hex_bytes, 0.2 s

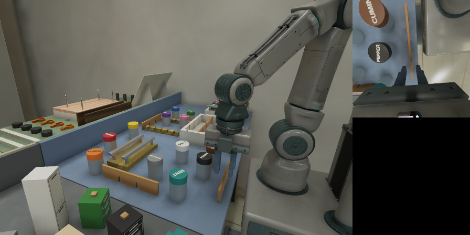R 137 288 440, 0 100 1, 91 1 -42, 25. Base. Camera 363, 0 30 95, 100 -2 0

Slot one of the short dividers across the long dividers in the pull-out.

7F18049478007E7802C56800800800
